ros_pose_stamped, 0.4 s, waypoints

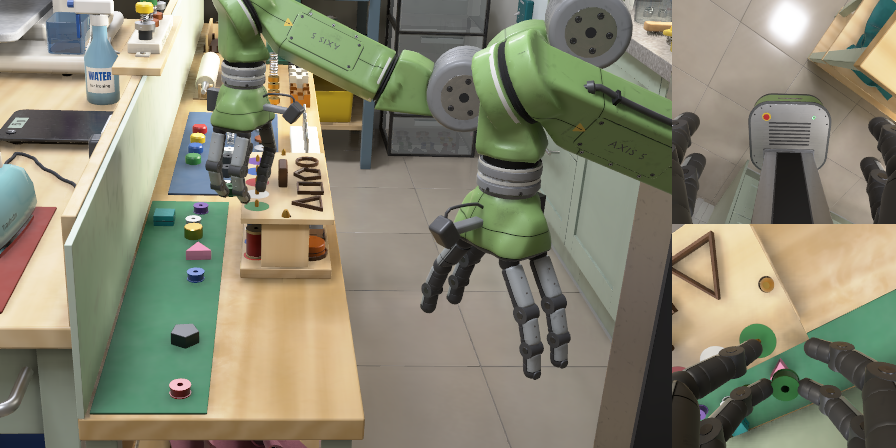R 371 -479 134, 1 -1 -100, 85 52 0, 32, tips 18 -24 147, 18 24 146, -18 18 146, -18 -17 147. L 387 38 162, 0 0 -100, 0 -100 0, 126, tips 18 74 147, 18 -74 147, -18 -74 147, -18 74 147. Base. Camera 1023 626 636, -55 -74 -40, -81 58 4
right_pose: {position: {x: 0.3715, y: -0.4786, z: 0.1339}, orientation: {x: 0.490, y: 0.872, z: -0.002, w: 0.007}}
right_gripper: {position: 0.0317}
right_thumb: {thumb_x: 0.0184, thumb_y: -0.0240, thumb_z: 0.1466}
right_index: {index_x: 0.0184, index_y: 0.0237, index_z: 0.1465}
right_middle: {middle_x: -0.0184, middle_y: 0.0182, middle_z: 0.1465}
right_ring: {ring_x: -0.0184, ring_y: -0.0169, ring_z: 0.1473}
left_pose: {position: {x: 0.3866, y: 0.0379, z: 0.1622}, orientation: {x: -1.000, y: 0.000, z: 0.001, w: 0.001}}
left_gripper: {position: 0.1261}
left_thumb: {thumb_x: 0.0184, thumb_y: 0.0740, thumb_z: 0.1466}
left_index: {index_x: 0.0184, index_y: -0.0741, index_z: 0.1465}
left_middle: {middle_x: -0.0184, middle_y: -0.0741, middle_z: 0.1465}
left_ring: {ring_x: -0.0184, ring_y: 0.0741, ring_z: 0.1465}
base: {forward: 0.0000, left: 0.0000, turn_left: 0.000}

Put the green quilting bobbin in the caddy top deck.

right_pose: {position: {x: 0.3346, y: -0.4658, z: 0.1316}, orientation: {x: 0.505, y: 0.863, z: -0.004, w: -0.003}}
right_gripper: {position: 0.0318}
right_thumb: {thumb_x: 0.0184, thumb_y: -0.0232, thumb_z: 0.1465}
right_index: {index_x: 0.0184, index_y: 0.0238, index_z: 0.1464}
right_middle: {middle_x: -0.0184, middle_y: 0.0114, middle_z: 0.1441}
right_ring: {ring_x: -0.0184, ring_y: -0.0096, ring_z: 0.1450}
left_pose: {position: {x: 0.3865, y: 0.0381, z: 0.1623}, orientation: {x: -1.000, y: 0.000, z: 0.001, w: 0.000}}
base: {forward: 0.0001, left: 0.0000, turn_left: 0.000}
